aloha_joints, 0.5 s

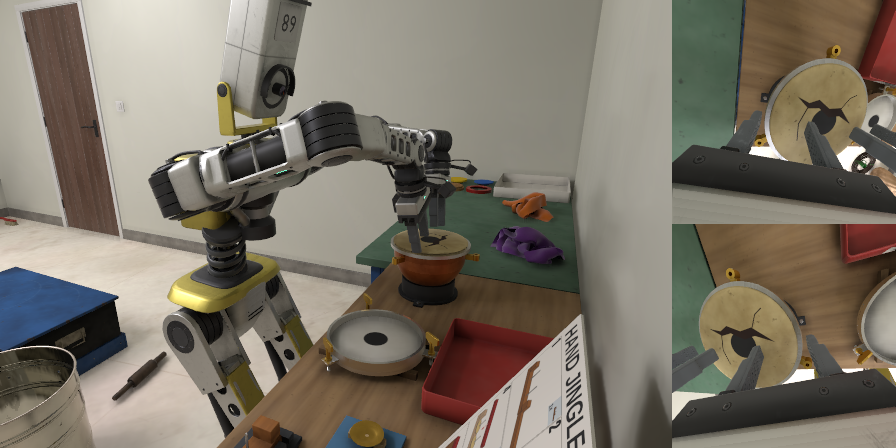R joints 111 -5 -105 88 -75 61 89, 385 151 168, 12 23 -97, 3 -97 -23, 61. L joints 121 79 -118 116 -76 76 34, 388 306 166, 12 -25 -96, -4 -97 25, 60. Torso joints 382. Base. Camera 629 -763 504, -43 85 -30, 90 44 -2
[2.111, 1.377, -2.060, 2.033, -1.326, 1.318, 0.589, 0.55, 1.938, -0.088, -1.834, 1.530, -1.301, 1.068, 1.549, 0.55, 0.382, 0.000, 0.000, 0.000]

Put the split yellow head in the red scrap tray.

[2.069, 1.357, -2.070, 2.055, -1.361, 1.264, 0.624, 0.55, 1.906, -0.126, -1.857, 1.496, -1.329, 1.041, 1.559, 0.55, 0.382, 0.000, 0.000, 0.000]
